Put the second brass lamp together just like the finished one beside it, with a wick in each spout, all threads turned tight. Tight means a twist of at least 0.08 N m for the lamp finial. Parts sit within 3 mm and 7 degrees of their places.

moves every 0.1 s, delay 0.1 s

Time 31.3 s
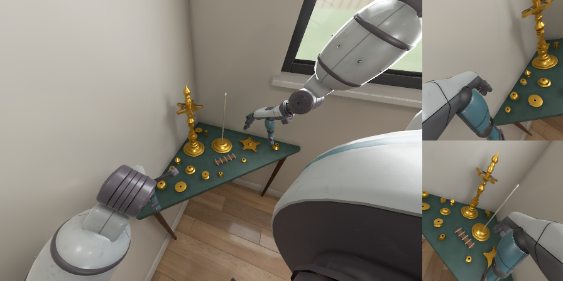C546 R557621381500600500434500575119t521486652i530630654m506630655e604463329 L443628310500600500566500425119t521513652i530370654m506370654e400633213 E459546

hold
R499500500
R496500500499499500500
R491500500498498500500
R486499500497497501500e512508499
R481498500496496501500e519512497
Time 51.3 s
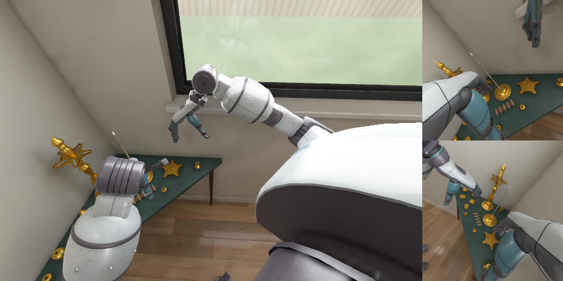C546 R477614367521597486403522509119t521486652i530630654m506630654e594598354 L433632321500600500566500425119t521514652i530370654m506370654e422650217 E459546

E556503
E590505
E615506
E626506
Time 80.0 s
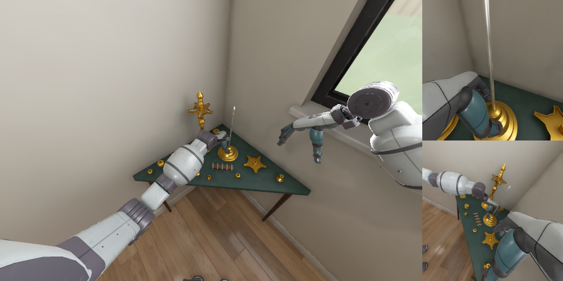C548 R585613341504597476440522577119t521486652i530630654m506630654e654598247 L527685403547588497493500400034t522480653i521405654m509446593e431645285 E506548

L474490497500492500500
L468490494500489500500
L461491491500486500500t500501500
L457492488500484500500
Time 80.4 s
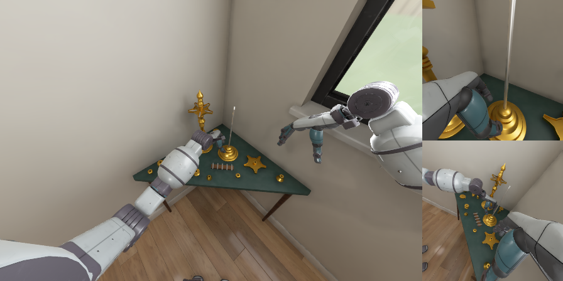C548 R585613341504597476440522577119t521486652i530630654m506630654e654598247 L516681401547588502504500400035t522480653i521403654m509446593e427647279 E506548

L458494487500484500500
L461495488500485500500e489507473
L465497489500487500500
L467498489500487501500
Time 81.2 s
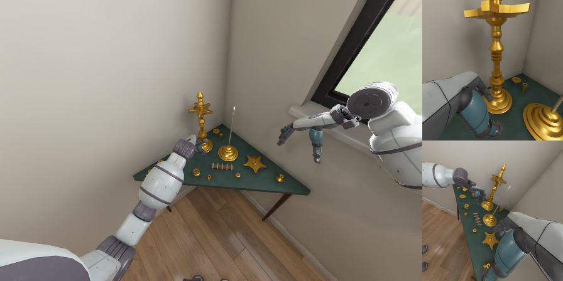C548 R585614341504597476440522577119t521486652i530630654m506630654e654598247 L483677392543588522546500411036t522481653i521403654m509446593e420655255 E506548

L454501482500482501500e497505472
L453501483500482501500e500504473
L454501483500482501500e502504474
L453502482499482501500e502503475
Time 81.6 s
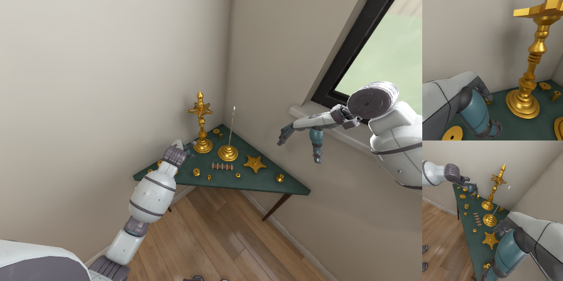C548 R585613341504597476440522577119t521486652i530630654m506630654e655598247 L464677385536588532567500426036t522481653i521403654m509446593e419657243 E506548

L452504481499482500500e503503476
L452502482500482500500e504502478
L453506482500482501500e505502479
L454506484500482501500e506502483
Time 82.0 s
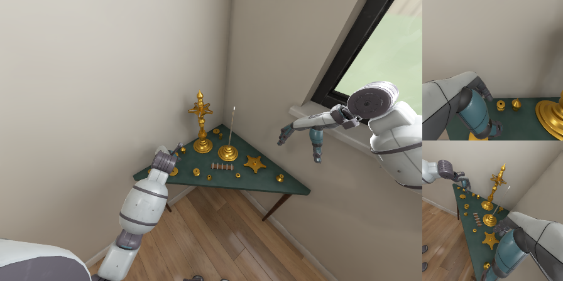C548 R585614341504597476440522577119t521486652i530630654m506630654e654598247 L442678377526588540584499446036t522481653i521403654m509446593e419658232 E506548

L456510485499482501500e507502487
L462513489499483501500e508502491
L475513495500487501500e505501498
L488513500500492501500e499500503
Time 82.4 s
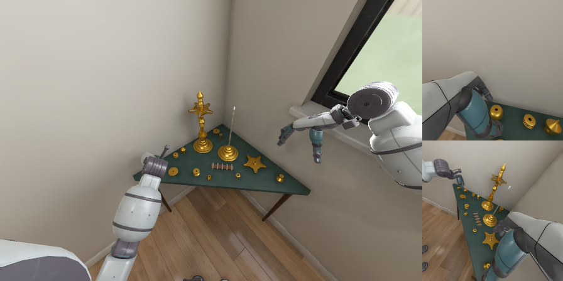C548 R585613341504597476440522577119t521486652i530630654m506630654e654598247 L423681371515588546595499469036t522481653i521403654m509446593e422658226 E506548

L496509501500496501500e493499505
L499502501500498500500e490498505
L500500500e493498503
hold
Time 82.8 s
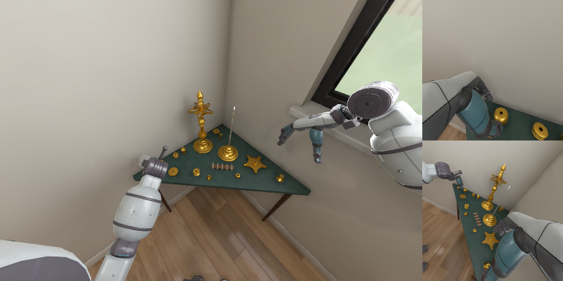C548 R585613341504597476440522577119t521486652i530630654m506630654e654598247 L420684370511588547597500477036t522481653i521403654m509446593e419658226 E506548

hold
L500501500
hold
hold
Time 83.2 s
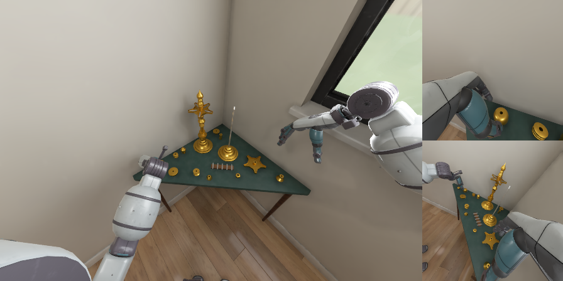C548 R585613341504597476440522577119t521486652i530630654m506630654e654598247 L420684371511588547597500477036t522481653i521403654m509446593e419658227 E506548

L501507504
L503515507
L504520510
L503521511
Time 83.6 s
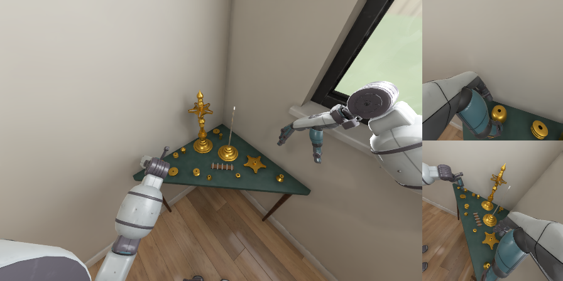C548 R585613341504597476440522577119t521486652i530630654m506630654e654598247 L421689373511588547597500477036t522481653i521403654m509446593e420658228 E506548

L502517509e502500507
L502511505e500500505
L501505502
hold
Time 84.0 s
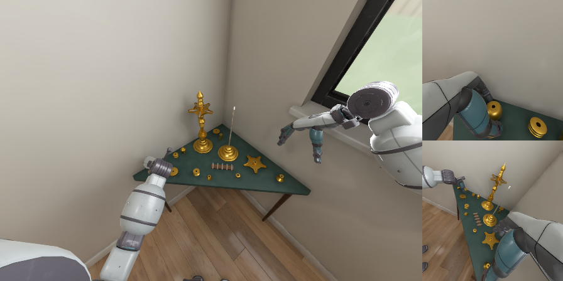C548 R585613341504597476440522577119t521486652i530630654m506630654e654597247 L422695376511588547597500477036t522481653i521403654m509446593e421658231 E506548

hold
Lt500498500i500501500
Lt500495500i500505500
hold
Lt500496500
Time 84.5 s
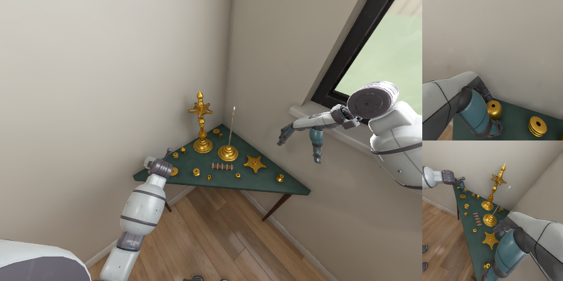C548 R585613341504597476440522577119t521486652i530630654m506630654e654598247 L422695376511588547597500477032t522478653i521406654m509446593e421658231 E506548

Lt500496500i501504500
Li501504500
Lt500496500
Lt500501500i500504500
Lt500496499
Lt501486497i501513497m500500497
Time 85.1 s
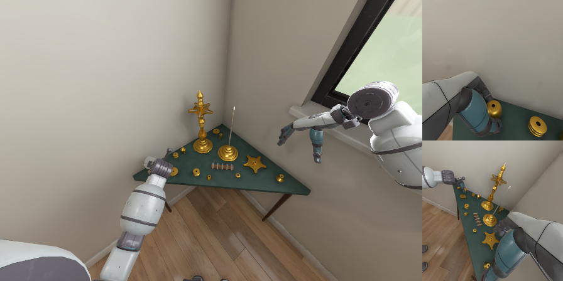C548 R585613341504597476440522577119t521486652i530630654m506630654e654598247 L422695376511588547597500477026t521475653i522411655m509446593e421658231 E506548

Lt502476495i503521495m500501496
Lt502475494i504523494
Lt502474494i504524494m500500496
Lm500500496
Lm500500496
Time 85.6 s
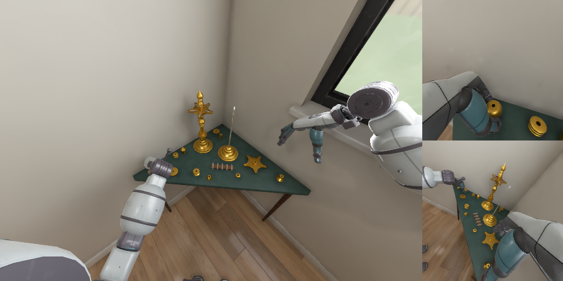C548 R585613341504597476440522577119t521486652i530630654m506630654e654598247 L422695376511588547597500477022t521472653i523412654m509446588e421658231 E506548

Lm500500496
hold
L500499500m500500496
L501494500500501500500
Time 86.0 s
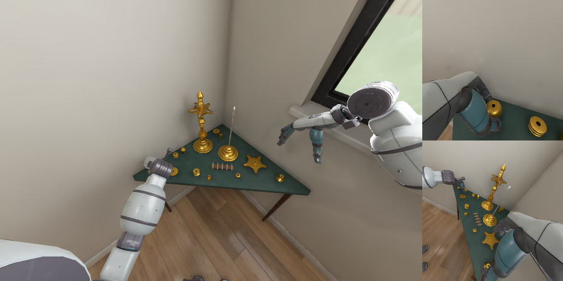C548 R585613341504597476440522577119t521486652i530630654m506630654e654598247 L422695376511588547597500477022t521472653i523413654m509446583e421658231 E506548

L503487500500503500500m500499497
L508476500500507500500
L515466499500511500500e483495501
L523459500500515500500t503475494m500499499e479494504
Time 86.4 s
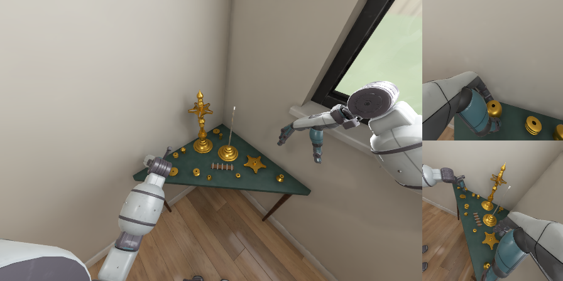C548 R585613341504597476440522577119t521486652i530630654m506630654e654598247 L423692376513588546597500474023t521472653i523412654m509446580e420658231 E506548

L529456502500517500500e480494509
L533457503500518500500e482494514
L535456505500519500500e483493518
L536457505500519499500e485493522
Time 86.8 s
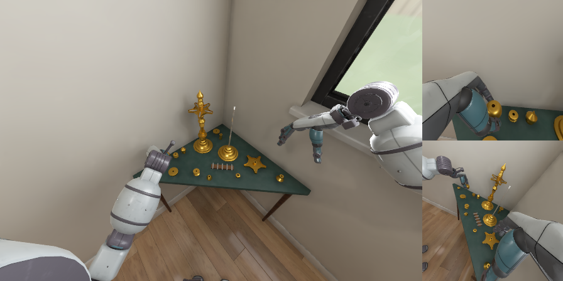C548 R585613341504597476440522577119t521486652i530630654m506630654e655598247 L436672377523588542587501450023t521472653i523412654m509444579e412656234 E506548

L536458506500518499500e488493526
L537460506500517499500e491493530
L538459508500517499500e494492534
L539460509500517500500
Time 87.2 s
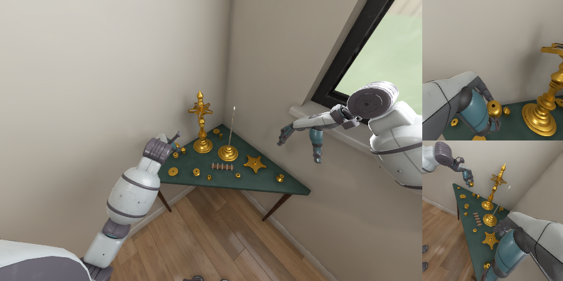C548 R585613341504597476440522577119t521486652i530630654m506630654e654598247 L452654379533588534571501430023t521472653i523412654m509444579e407653245 E506548

L539460509500517500500
L540460509499516499500
L539461510499515499500t504475494
L539463511500514499500e510488541
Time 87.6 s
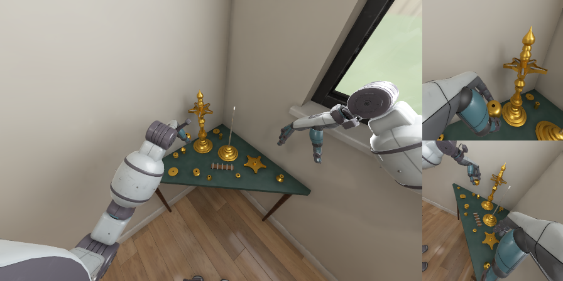C548 R585613341504597476440522577119t521486652i530630654m506630654e654598247 L469638382540588525552501415023t521472653i523412654m509444579e408649261 E506548

L537466511500513499500
L532470510500511499500
L528474509500509499500
L529474509500509499500
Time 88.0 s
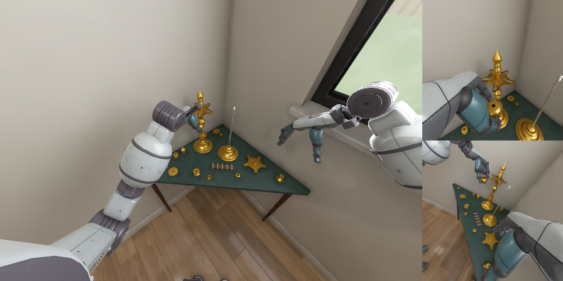C548 R585614341504597475440522577119t521486652i530630654m506630654e654598247 L485624387544588517535500406023t521472653i523413654m509444579e413644278 E506548

L533471511500510499500
L537468513500510500500
L541467515500510500500
L543467517500511500500
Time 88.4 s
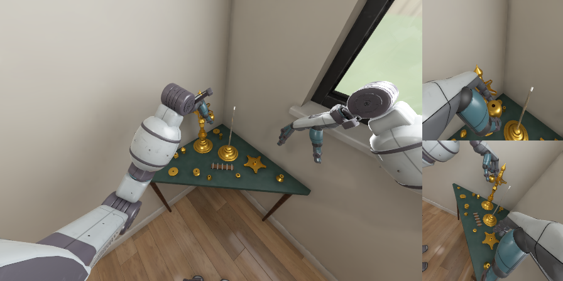C548 R585613341504597476440522577119t521486652i530630654m506630654e655598247 L499612391546588510521500402023t521472653i523413654m509444579e421638292 E506548

L543470517500511499500
L542474517501511499500e522476532
L539479516501510500500e506470532
L527489513501508499500e499477523
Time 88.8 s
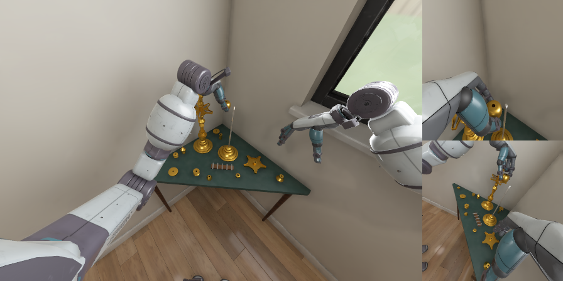C548 R585614341504597475440522577119t521486652i530630654m506630654e654598247 L518600398547588502505500400023t522472653i523412654m509444579e432628308 E506548

L514499509500506499500e499490509
L506505503500504499500
hold
hold
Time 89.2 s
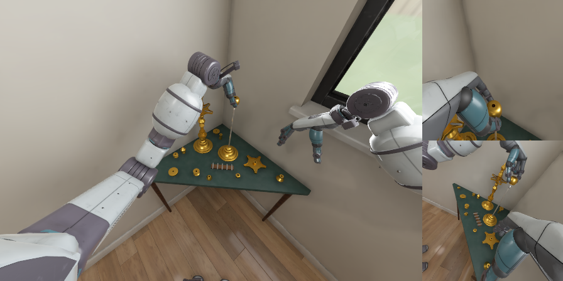C548 R585614341504597475440522577119t521486652i530630654m506630654e654598247 L526598402547588497495500400023t522472653i523412654m509444579e433622315 E506548

L500500500
hold
hold
hold
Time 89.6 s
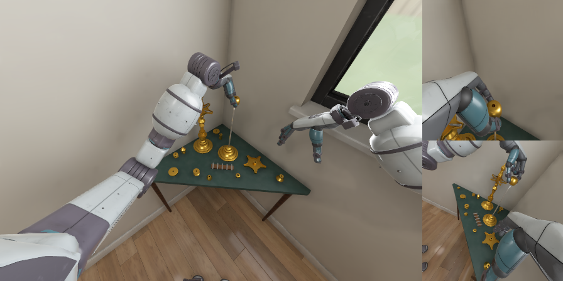C548 R585614341504597476440522577119t521486652i530630654m506630654e654598247 L526598402547588498495500400023t522472653i523412654m509444579e433622315 E506548

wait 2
L500501500
L500503499
L500505499
L500505500
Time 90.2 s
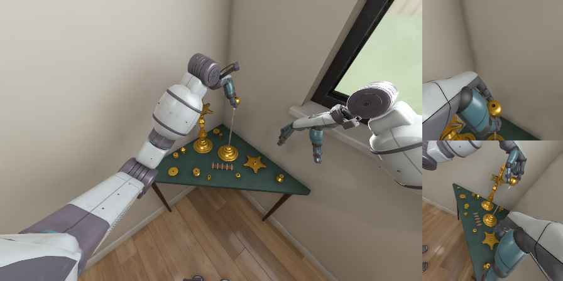C548 R585614341504597476440522577119t521486652i530630654m506630654e654598247 L526599402548588498495500400023t522472653i523412654m509444579e433622314 E506548

L500505500
L499505499
L499505499
L500504500
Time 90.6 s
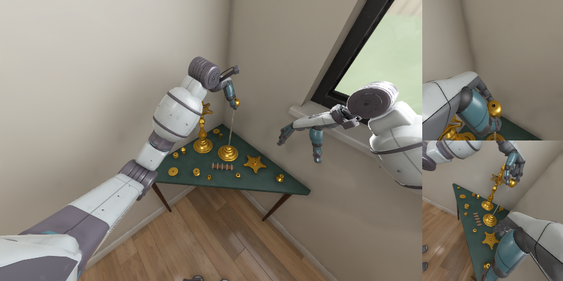C548 R585614341504597476440522577119t521486652i530630654m506630654e654598247 L526602402548588498495500400023t522472653i523412654m509444579e432624313 E506548

L500503500
hold
Lt504475494
hold
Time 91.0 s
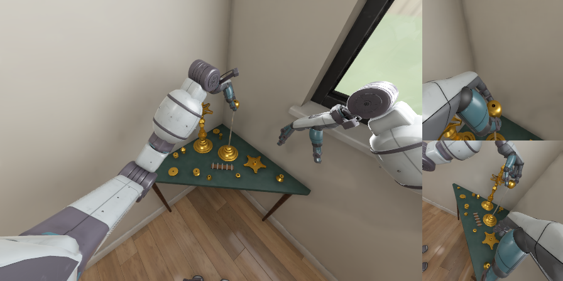C548 R585614341504597476440522577119t521486652i530630654m506630654e654598247 L526603402548588498495500400023t522472653i523413654m509444579e432624312 E506548

L500499500
L500505500
L500514500
L500526500
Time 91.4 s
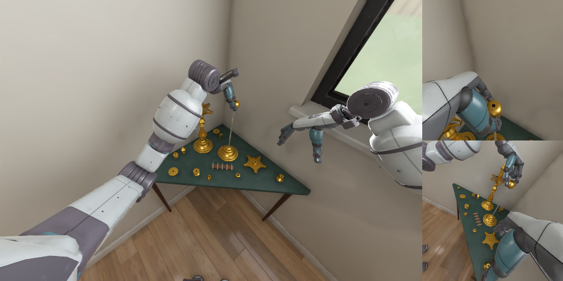C548 R585614341504597476440522577119t521486652i530630654m506630654e654598247 L526604402548588498495500400023t522472653i523413654m509444579e432625312 E506548

L500538500
L500544500
L500546500
L500547500
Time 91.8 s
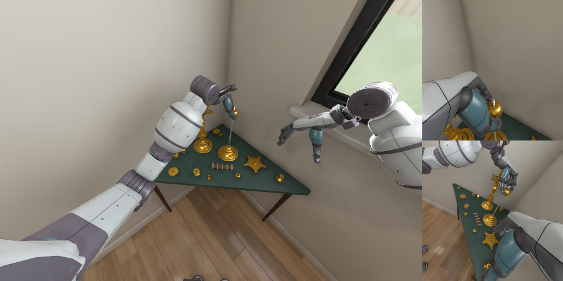C548 R585614341504597476440522577119t521486652i530630654m506630654e654598247 L527619402547588497495500400023t523472653i523413654m509444579e431631305 E506548

L500548500e494514481
L500547500
L500547500
L500547500
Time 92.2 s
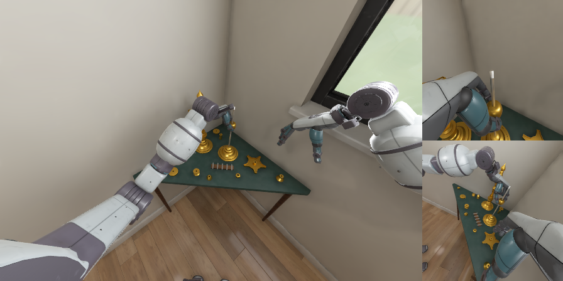C548 R585614341504597476440522577119t521486652i530630654m506630654e654598247 L526640402547588497495500400023t523472653i523413654m509444579e429637297 E506548

L500547500
L500547500
L500546501
L500543500e501507490
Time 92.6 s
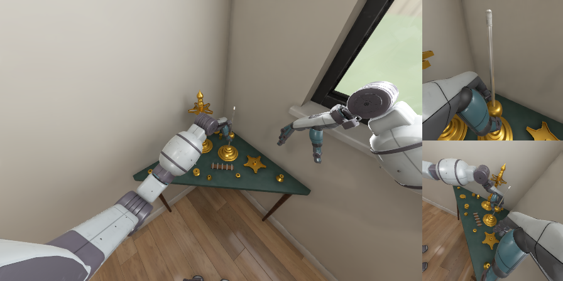C548 R585613341504597476440522577119t521486652i530630654m506630654e654598247 L526660402548588497494500400023t523472653i523413654m509444579e429642290 E506548

L500537500e501505492
L500527500e502504494
L501516500t502476494i503522494e502502496
L501508500t501488498i501511498
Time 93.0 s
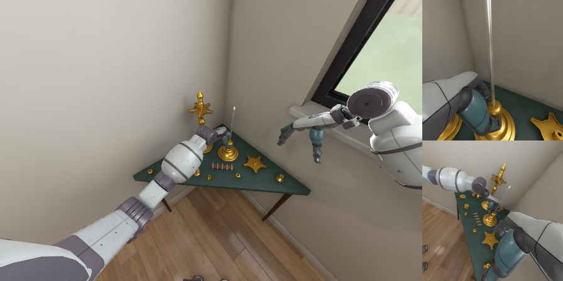C548 R585613341504597476440522577119t521486652i530630654m506630654e654598247 L526677402548588497495500400023t523473653i523413654m509444579e430644286 E506548

Lt501500500i501500500
L500500500t501500500i500499500
Lt501500500
Lt501500500i500499500
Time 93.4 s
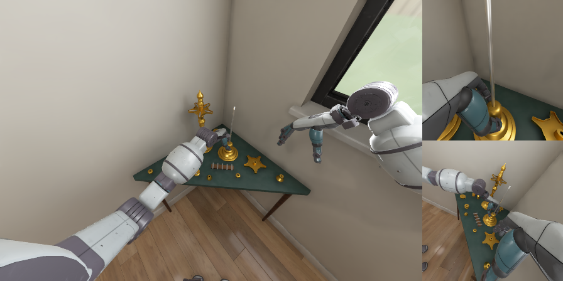C548 R585614341504597476440522577119t521486652i530630654m506630654e654598247 L527679402548588498495500400026t523474654i523412655m509444579e430645286 E506548

Lt500501500i500499500
L500500500t500505500i500495500m500500501
Lt499508499i499492500m500501507
Lm500500507
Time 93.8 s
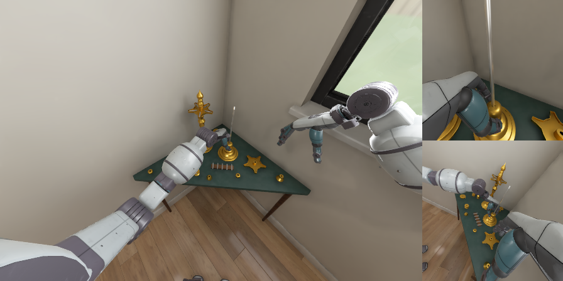C548 R585614341504597476440522577119t521486652i530630654m506630654e654598247 L527679402548588498495500400031t523477654i522408654m509444579e430645286 E506548

Lt499503500m500500507
Lm500500507
Lt500499500m500501506
Lt500499500m500501505
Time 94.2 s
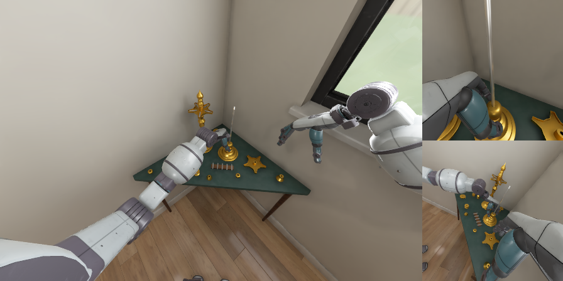C548 R585614341504597476440522577119t521486652i530630654m506630654e654598247 L527679402548588498495500400038t521482653i522403654m509445589e430645286 E506548

hold
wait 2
Lt499504501i499494501
Lt499514502i499483502
Lt500522501i500476500
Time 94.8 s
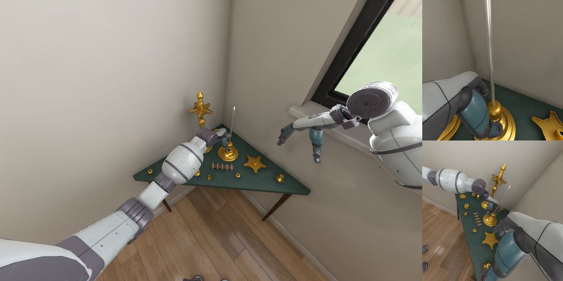C548 R585614341504597476440522577119t521486652i530630654m506630654e654598247 L527679402548588498495500400041t521484654i521399655m509446593e430645286 E506548

Lt501523499i501479498
Lt501519497i501484497
hold
hold
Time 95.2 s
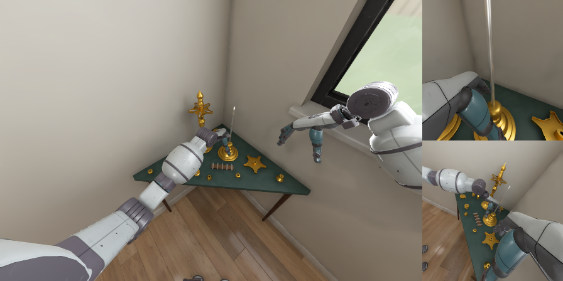C548 R585614341504597476440522577119t521486652i530630654m506630654e654598247 L527679402548588498495500400081t522510653i522372653m509446593e430645286 E506548

hold
L493497499t500498501i500502501
L485495498t500494501i500506501
L480495497t500491501i500509501
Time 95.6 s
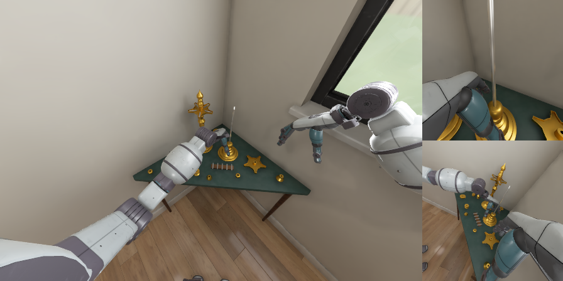C548 R585614341504597476440522577119t521486652i530630654m506630654e654598247 L524678402548588498495500400083t522513652i522373654m509446593e429645285 E506548

L479497495t500489501i500510501
L479498493t500489500i500510500
L479499493i500510500
L480500493i500510500
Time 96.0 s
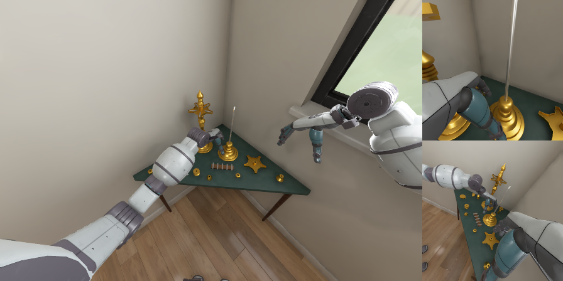C548 R585614341504597476440522577119t521486652i530630654m506630654e654598247 L516677400548588498495500400062t522499656i522386655m509446593e422645282 E506548

L479501493t499499498i499510496
L479501493t500496500i500507498
L479501492t500492500i500505495
L480502491t500491498i500503495
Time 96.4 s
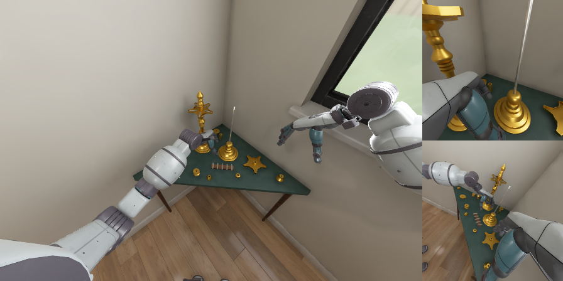C548 R585614341504597476440522577119t521486652i530630654m506630654e654598247 L506677396548588498495501400053t522495653i521398652m509446593e414645278 E506548

L479502492t500490493
L479502492t501494499i501506497m500500499
L479503492t500502502i500500499m499500500
L480503492500501501500t500500499i500499500
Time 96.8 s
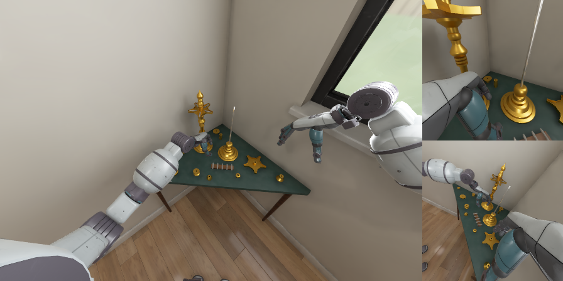C548 R585614341504597476440522577119t521486652i530630654m506630654e654598247 L498678393548588498495501400040t522485650i522403647m509446592e407644273 E506548

L480503491t500495495i500501500
L480502491t500487494i501508500m500500497e480495491
L479502492t499500498i500499500m501500500
L480502492t499504499
